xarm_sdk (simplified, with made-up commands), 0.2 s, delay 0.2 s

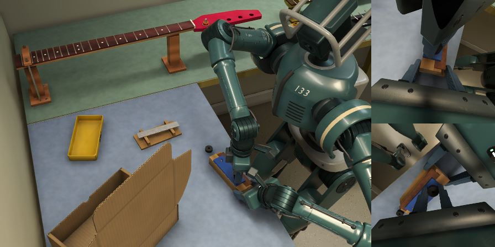R 343 130 60, 0 0 -100, 40 92 0, 25. L 328 160 23, 12 -74 -66, -97 -21 6, 58. Base. Camera 772 829 1116, -24 -66 -72, -94 35 -1
right.set_servo_cartesian([343.3, 130.4, 59.9, 179.8, 0.2, 156.3])
right.set_gripper_position(196)
left.set_servo_cartesian([328.5, 160.0, 22.8, 174.8, -48.2, -73.7])
left.set_gripper_position(445)
base.move(0.0, 0.0, 0.0)

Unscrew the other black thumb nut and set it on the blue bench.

right.set_servo_cartesian([343.3, 130.4, 58.9, 179.9, 0.3, 207.0])
right.set_gripper_position(169)
left.set_servo_cartesian([328.8, 160.5, 20.3, 175.7, -47.8, -74.4])
left.set_gripper_position(420)
base.move(-0.2, -0.1, 0.0)
